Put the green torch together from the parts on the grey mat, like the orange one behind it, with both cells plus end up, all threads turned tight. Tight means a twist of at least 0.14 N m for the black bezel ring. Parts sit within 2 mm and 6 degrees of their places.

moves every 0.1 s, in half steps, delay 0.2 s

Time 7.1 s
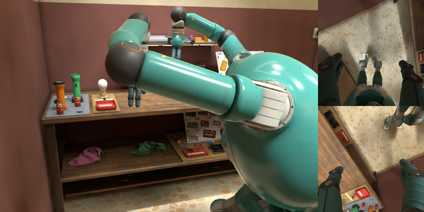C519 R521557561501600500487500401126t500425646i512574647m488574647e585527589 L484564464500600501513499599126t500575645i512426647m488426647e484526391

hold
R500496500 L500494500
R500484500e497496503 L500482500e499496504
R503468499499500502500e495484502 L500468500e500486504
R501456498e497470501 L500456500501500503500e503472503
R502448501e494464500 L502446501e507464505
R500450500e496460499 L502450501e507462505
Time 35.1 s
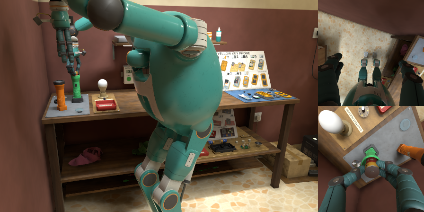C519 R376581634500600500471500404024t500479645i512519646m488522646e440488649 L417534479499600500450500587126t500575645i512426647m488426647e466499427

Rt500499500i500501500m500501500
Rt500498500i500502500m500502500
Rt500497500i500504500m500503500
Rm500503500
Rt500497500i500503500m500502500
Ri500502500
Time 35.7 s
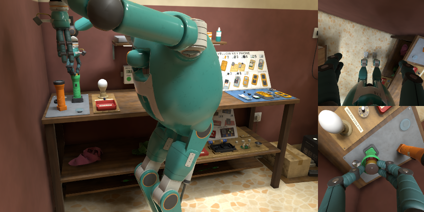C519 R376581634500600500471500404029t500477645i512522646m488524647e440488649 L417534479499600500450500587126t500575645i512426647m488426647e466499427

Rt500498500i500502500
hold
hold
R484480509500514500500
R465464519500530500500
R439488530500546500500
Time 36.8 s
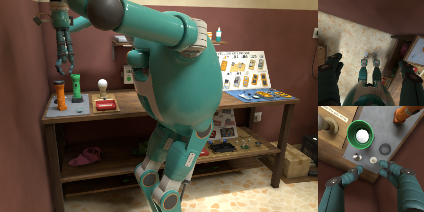C519 R358585643501600500429500429035t500473645i512526646m488526647e428496645 L416534479499600500450500587126t500575645i512426647m488426647e466499427

R475602514501562503500e451554471
R486598508502556501500
R492576503501538503500
R501558503500520500500
R500528500
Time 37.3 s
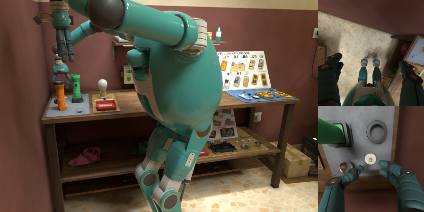C519 R349610647501600500403501476035t500473645i512526646m488526647e412512637 L417533479499600500450500587126t500575645i512426647m488426647e466498428

R500510500
hold
hold
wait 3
R500512496t500501500i500499500m500499500
R498524493t500505499i500497499m500496499
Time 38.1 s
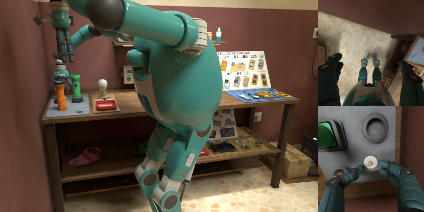C519 R349616647500600500402500481035t500473645i512526646m488526647e410517635 L417534479499600500450500587126t500575645i512426647m488426647e466498427

R498526495t500501500i500499500m500499500
R499522497t500505499i500496499m500496499
R500512500t500501501i500498501m500498501
Rt500503500i500498500m500498500
Rt500507498i500496499m500495499
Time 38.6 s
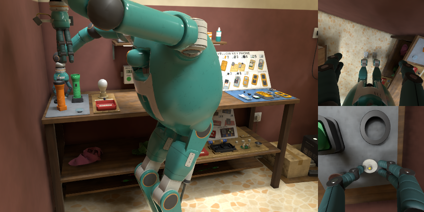C519 R349620646500600500402500481031t500476645i512524646m488524646e409521634 L416534479499600500450500587126t500575645i512426647m488426647e466498427

Rt500499500i500499500m500499500
Rt500502501i500497501m500497501
Rt500502501i500497501m500497501
Rt500503501i500496500m500495500
Rt500501500i500499500m500498500
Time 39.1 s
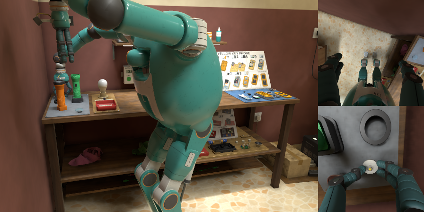C519 R349621646500600500402500481023t500480645i512521646m488520646e409521634 L416534479499600500450500587126t500575645i512426647m488426647e466498427

Rt500504499i500497499m500496499
Rt500506498i500495499m500494498
R500498500
R498472499500496500500
R498440499500492500500i500496498
R500414500499486502500
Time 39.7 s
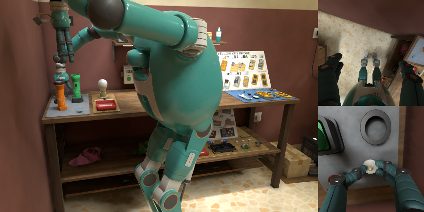C519 R349620646501600500402501481019t500482645i512517647m488518647e409521634 L416534479499600500450500587126t500575645i512426647m488426647e466498427

R503402499500480500500
R507396498500478500500
R516396493500478500500
R528402487500478500500
R542410480500478500500
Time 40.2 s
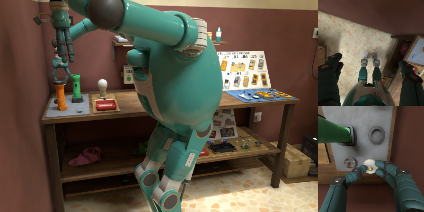C519 R350595646500600500406500465019t500482645i512517646m488518647e416507639 L416534479499600500450500587126t500575645i512426647m488426647e466498428

R560426472501480498500
R574442464501480498500e572460530
R580464460500480500500
R577484461498482499500
R555506474499488497500
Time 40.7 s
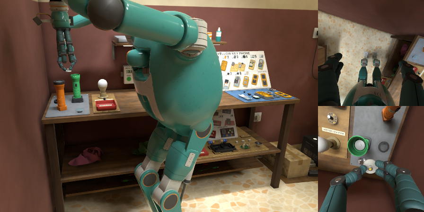C519 R365575638499600501415500447019t500482645i512517646m488518647e433493647 L416534479499600500450500587126t500575645i512426647m488426647e466498428

R529522485499494497500
R511522494
hold
hold
hold
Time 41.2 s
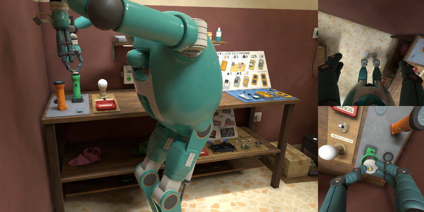C519 R375578633500600500419500441019t500482645i512517646m488518647e441489650 L416534479499600500450500587126t500575645i512426647m488426647e466499427

hold
hold
R500512500
R503520499
R503516499
R500506500
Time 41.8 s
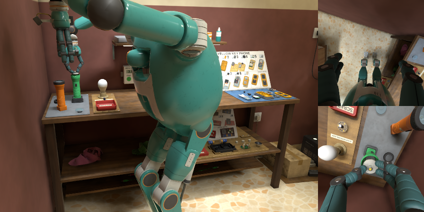C519 R376579633501600500419500441019t500482645i512517646m488518647e441489650 L417534479499600500450500587126t500575645i512426647m488426647e466498427

R500502500
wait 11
Rt500501500i500501501m500500501
Rt500479506i500519505m500520505
Rt500459505i500544504m500539504
Rt500454501i500550499m500551499
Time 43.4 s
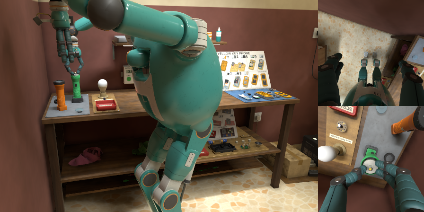C519 R376581633500600500419500441019t500482646i512517646m488518647e440489649 L417534479499600500450500587126t500575645i512426647m488426647e466498427

Rt500455493i500534497
R509506505501500498500t500458491i500520495m500522495
Rt500454486i500510497
Rt500455484
Rt500454483m500502499
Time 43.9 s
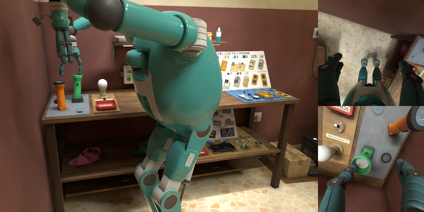C519 R373580631498600499420498440097t500455652i512568648m488570648e440490649 L416534479499600500450500587126t500575645i512426647m488426647e466499427

Rt500453481
Rt500489496
Rt500510506
hold
Rt500511506
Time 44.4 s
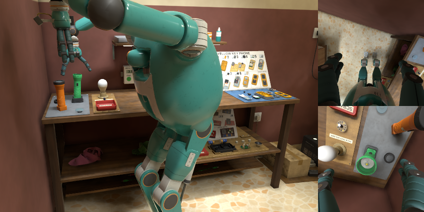C519 R376580634500600500419500441126t500409636i512574647m488574647e441489650 L417533480499600500451500587126t500575645i512426647m488426647e466498428

Rt500506503
hold
hold
R493504497
R488512493
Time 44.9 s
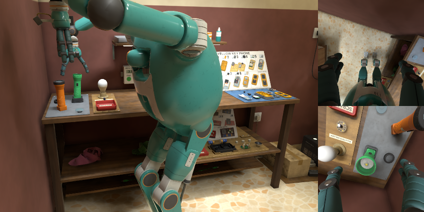C519 R376581633500600500419500441126t500424645i512574647m488574647e440489650 L417534479499600500450500587126t500575645i512426647m488426647e466498427

R483516489
R480518486
R480514486
R485510488
R488504491
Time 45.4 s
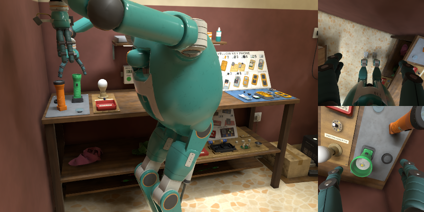C519 R372584631500600500419500441126t500425645i512574647m488574647e436491648 L417534479499600500450500587126t500575645i512426647m488426647e466498427

R490502492
R491500495
R491498495
R493498495
R493500495
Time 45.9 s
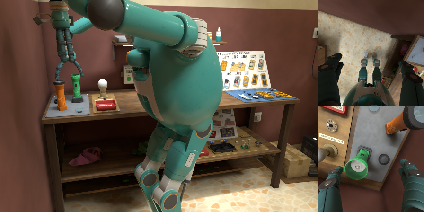C519 R369585629500600500419500441126t500425645i512574647m488574647e432493647 L417534479499600500450500587126t500575645i512426647m488426647e466498427

hold
hold
R504494501
R507486505
R514474509
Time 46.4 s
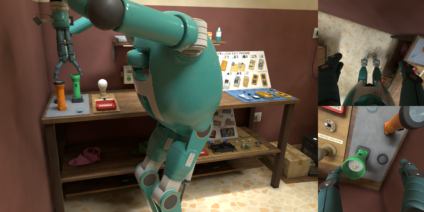C519 R368585628500600500419500441126t500425645i512574647m488574647e431494647 L417534479499600500450500587126t500575645i512426647m488426647e466498427

R520466514
R521466517
R520472514
R514482509
R507492505
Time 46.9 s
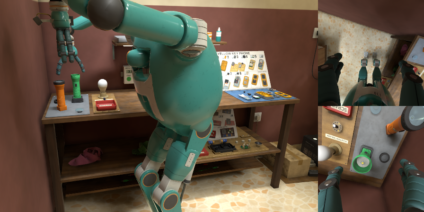C519 R372578630500600500419500441126t500425645i512574647m488574647e437490649 L417534479499600500450500587126t500575645i512426647m488426647e466498427

hold
hold
hold
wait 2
R495522524500492500500t500507500i500493500m500493500
R492546548500484500500t500512500i500488500m500488500
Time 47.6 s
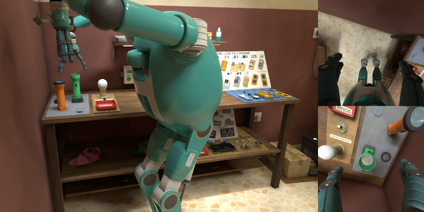C519 R374576632500600500419500441126t500425645i512574647m488574647e440489649 L417534479499600500450500587126t500575645i512426647m488426647e466498427

R488564566500476500500t500512500i500488500m500489500
R487572574502470501500t500510500i500489500m500489500
R487578572502468501500t500507500i500489500m500489500
R488584566502468501500t500505500i500489500m500489500
R489588556499468502500t500505500i500489500m500489500
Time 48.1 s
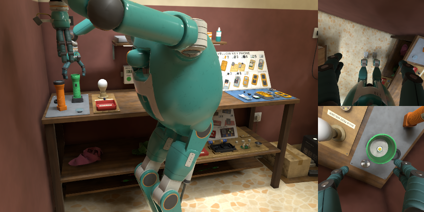C519 R371590647500600500433500426102t500440646i512559647m488559647e435492648 L417534479499600500450500587126t500575645i512426647m488426647e466498427

R492588544499470502500t500506500i500489500m500489500
R496572526502480501500t500508500i500489500m500489500
R498550510502488501500t500509500i500489500m500489500
R499526502t500509500i500495500m500495500
R500510500t500509500i500495500m500495500
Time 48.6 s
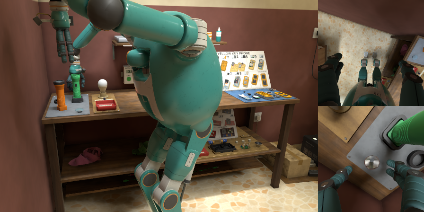C519 R369612658500600499452500412076t500449646i512542647m488542647e423503644 L416534479499600500450500587126t500575645i512426647m488426647e466499427

Rt500508500
Rt500498500
Rt500502499i500496499m500496499
Rt500503500i500500499m500499500
Rt500504500i500498500m500498500
Rt500506500i500497500m500497500
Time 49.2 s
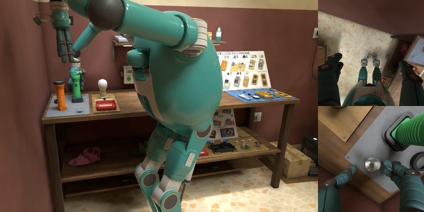C519 R369614658500600500453500412061t500457646i512535647m488536647e421505643 L417534479499600500450500587126t500575645i512426647m488426647e466498427

Rt500501500i500500501m500499500
R499510497t500504500i500497500m500497500
R498522495i500501500m500501500
R500526496t500504499i500497499m500498499
R499520497t500501500i500501500m500501500
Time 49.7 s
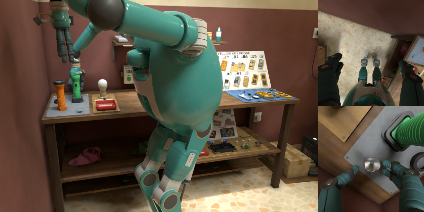C519 R369615658500600500453500412052t500464646i512533647m488533647e421505643 L417534479499600500450500587126t500575645i512426647m488426647e466498427

R500510500
hold
hold
Rt500504500i500496500m500496500
Rt500505500i500495500m500495500
Rt500505500i500495500m500495500
